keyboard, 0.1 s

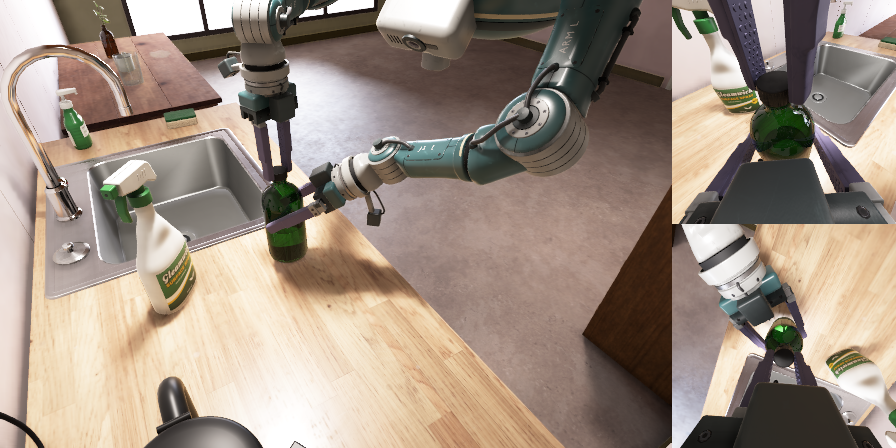R -104 350 587, 0 100 0, -68 0 -73, 29. L -107 443 588, -82 55 16, 19 0 98, 73. Camera 1471, -1 63 78, 100 2 0

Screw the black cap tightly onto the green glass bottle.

R> z15 L> q1 x10
